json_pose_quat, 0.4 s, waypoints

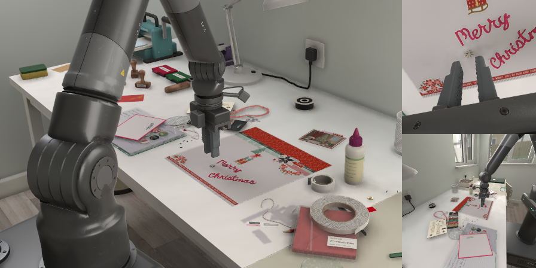R 529 181 46, 0 0 -100, -17 -99 0, 20. Camera -360 -784 702, 60 68 -42, 73 -68 -5
{"arm": {"position": [0.529, 0.181, 0.046], "rotation": [0.000, 0.996, -0.084, 0.001], "gripper": 0.020}}

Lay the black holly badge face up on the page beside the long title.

{"arm": {"position": [0.528, 0.236, 0.057], "rotation": [0.000, 0.989, -0.151, 0.001], "gripper": 0.029}}
